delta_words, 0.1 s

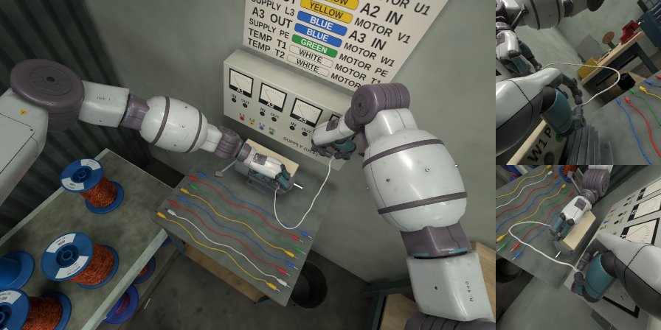R 310 583 411, 48 87 0, -77 43 47, 0, tips 26 45 134, 27 70 136, 9 55 79. L 179 740 388, 59 80 -10, -72 58 38, 0, tips 27 -45 134, 34 -68 135, 9 -55 79. Base. Camera 879, 7 85 53, 100 -8 0

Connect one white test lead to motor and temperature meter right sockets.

R right 2 up 2 away 4 tipaway 0 open 1t501516492i503485491m500500500 L right 4 up 1 away 3 tipaway 0t501484492i496513492m500500500 B500500500
